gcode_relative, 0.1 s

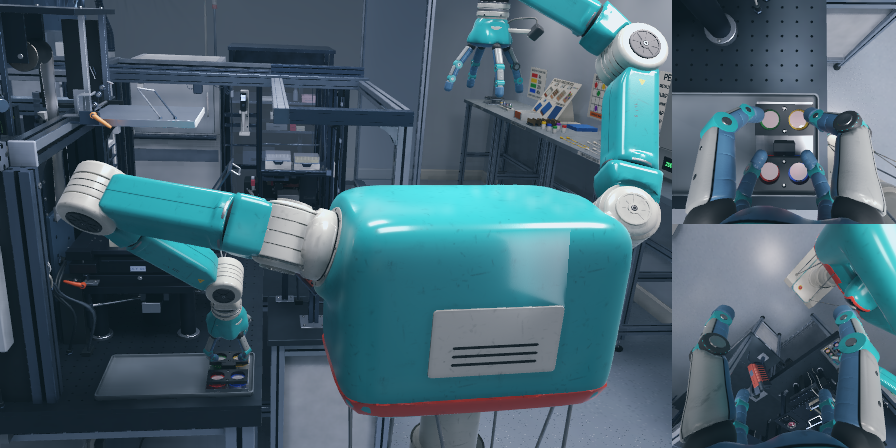R 330 -131 617, 0 0 -100, 0 100 0, 126, tips 0 -73 123, 72 0 123, 0 72 123, -72 0 123. L 340 367 65, 45 -2 -89, 59 -74 31, 61, tips 0 37 123, 37 0 123, 0 -37 123, -37 0 123. Base. Camera -838 365 740, 93 -17 -32, -17 -99 4

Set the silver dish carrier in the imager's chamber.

T2 G91 G1 X-0.8 Y1.6 Z1.0 A0.3 B-1.2 C0.1 S53.5
T2 M100 (thumb) 0.0 -4.4 0.0
T2 M100 (index) -6.0 0.0 -0.9
T2 M100 (middle) 0.0 7.4 -1.0
T2 M100 (ring) 7.4 0.0 -1.0
